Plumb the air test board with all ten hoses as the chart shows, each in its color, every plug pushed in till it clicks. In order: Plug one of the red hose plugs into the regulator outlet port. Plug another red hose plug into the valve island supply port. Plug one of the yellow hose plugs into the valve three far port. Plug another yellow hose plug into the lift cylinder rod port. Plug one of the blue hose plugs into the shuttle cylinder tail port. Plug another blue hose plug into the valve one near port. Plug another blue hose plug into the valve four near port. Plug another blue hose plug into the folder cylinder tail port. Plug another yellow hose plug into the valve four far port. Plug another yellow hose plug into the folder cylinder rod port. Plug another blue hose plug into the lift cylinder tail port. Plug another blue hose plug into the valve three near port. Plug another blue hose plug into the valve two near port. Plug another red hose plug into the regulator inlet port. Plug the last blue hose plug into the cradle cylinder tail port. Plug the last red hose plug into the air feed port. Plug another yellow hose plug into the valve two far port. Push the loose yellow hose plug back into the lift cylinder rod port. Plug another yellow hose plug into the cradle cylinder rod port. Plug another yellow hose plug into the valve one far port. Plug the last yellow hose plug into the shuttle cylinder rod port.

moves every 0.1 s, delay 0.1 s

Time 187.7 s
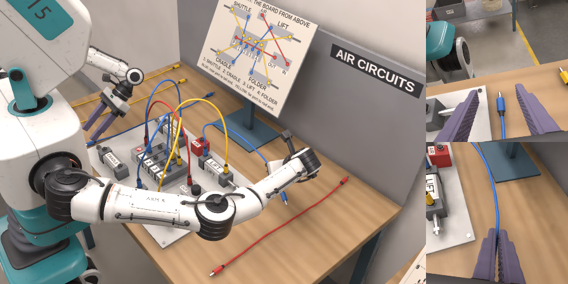C539 R553733492485575565597499524006e505678401 L392742550437563455442500582062e367668582

R509503463e497501481
R508506464e497500482
R508509466
R508511469
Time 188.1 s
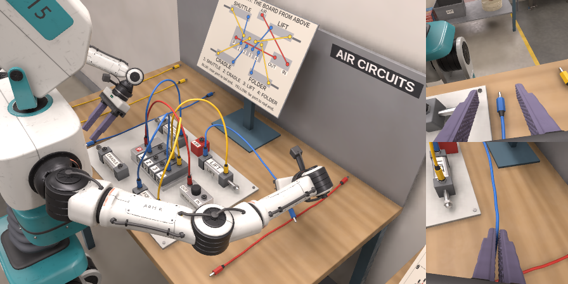C539 R557734475485575565597499524006e504678392 L392742550437563455442500582062e367668582

R506514472
R505518476
R505520481
R504522486
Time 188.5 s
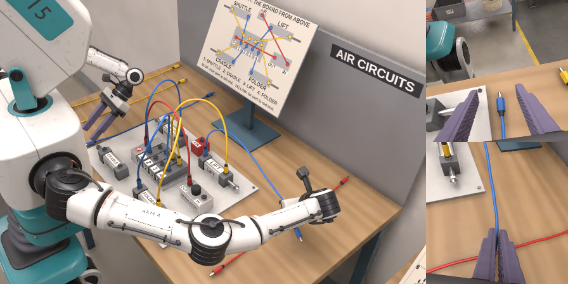C539 R560741463484574565597499524006e503681388 L392742550437563455442500582062e367668582

R504523488
R503522489500500500534
R502513494
R501504498
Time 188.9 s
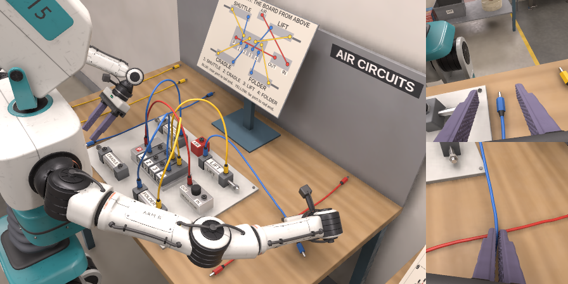C539 R561750457484574565597500524006e502685390 L392742550437563455442500582062e367668582

hold
hold
hold
R501498500500500500511
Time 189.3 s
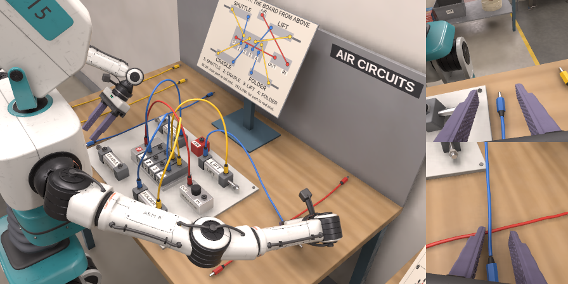C539 R561751457484574565597500524040e502686390 L392742550437563455442500582062e367668582

R500491501
R500484501
R500480500
R500481500
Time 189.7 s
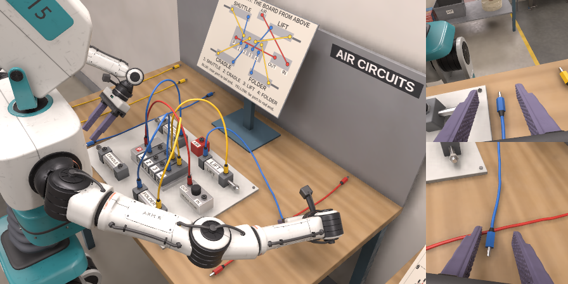C539 R562748457484574565597500524051e502684389 L392742550437563455442500582062e367668582

R500489500
Re500495499
hold
hold
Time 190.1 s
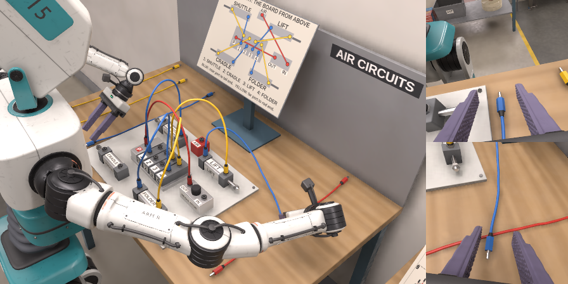C539 R562743457484574565597500524051e502681388 L392742550437563455442500582062e367668582

R498497501492499497476
R496494502485498493500
R496493502483497492500
R497495501483497493500
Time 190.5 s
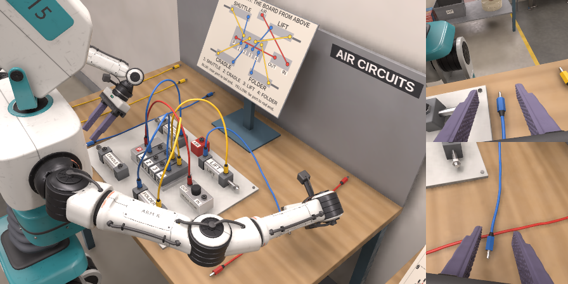C539 R561741457487582556597497526051e502678386 L392742550437563455443500582062e367668582

R498496502482497493500
R498496501482497493500
R498496501483497493500
R499497500483497492500
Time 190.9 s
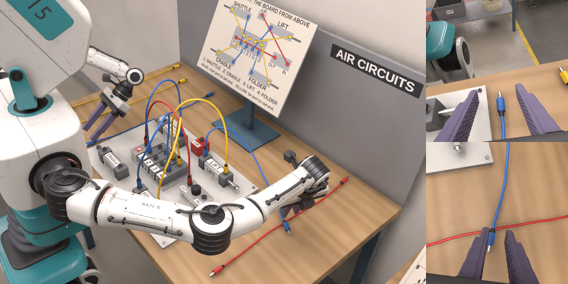C539 R560739458495595532595494531027e504672390 L392742550437563455443500582062e367668582

R499498500483497492500
R500499499483497493500e503487521 Le500500501
R500499498482497493500
R500499499482497493500
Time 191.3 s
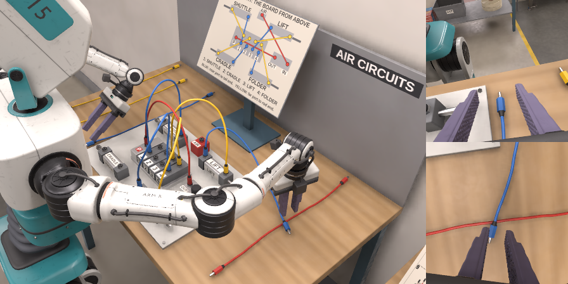C539 R559738458506600506593492537027e505667397 L392742550437563455443500582062e367668582

R500500499483497493500
R501499498483497492500
R501499498483497492500
R500499498483497493500
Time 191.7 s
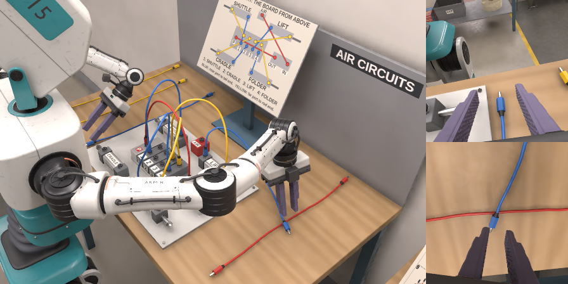C539 R560738457517597481590493543027e506665408 L392742550437563455443500582062e367668582

R501498498482497493500
R501498498482497492535
R500498498483497492500
R501497497483497492500
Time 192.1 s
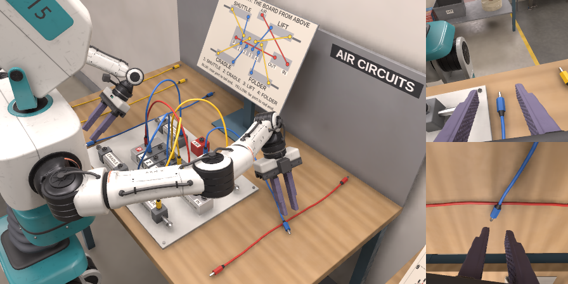C539 R560737456529586457587495549027e505665420 L392742550437563455443500582062e367668582

R501496498483497493500
R500499499483498493500e491506529
R500512499488498495500
R500522499493499497500
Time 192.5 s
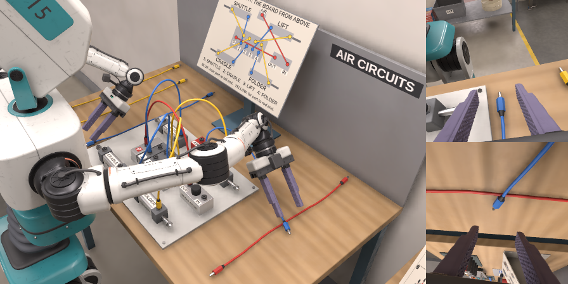C539 R560736455540568438585499553062e502667432 L392742550437563455443500582062e367668582

R500517499
hold
hold
R500509500500501500465
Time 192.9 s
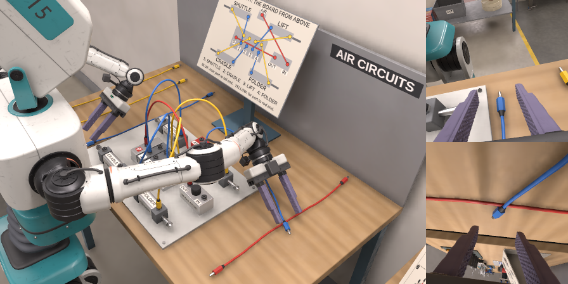C539 R560742455542563434584500554062e500672437 L392742550437563455443500582062e367668582

R501518499500503500500
R500519500
R500515500500501500500
R500513500
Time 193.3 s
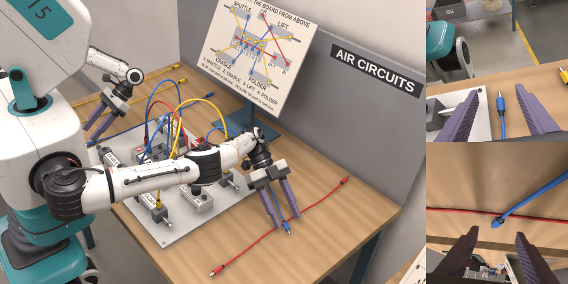C539 R560748455540563433586500551062e498677439 L392742550437563455443500582062e367668582

R500512501
R500507500
R500502500
hold
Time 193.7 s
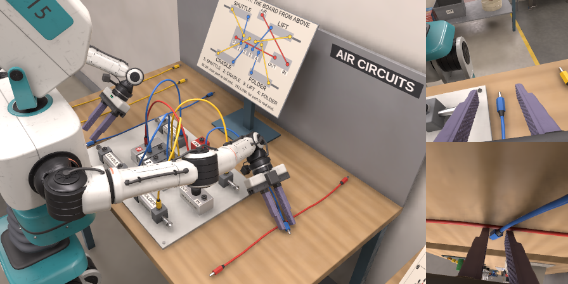C539 R560752455540563433586500551027e497680441 L392742550437563455442500582062e367668582

R500501500500500500473
hold
hold
hold
hold
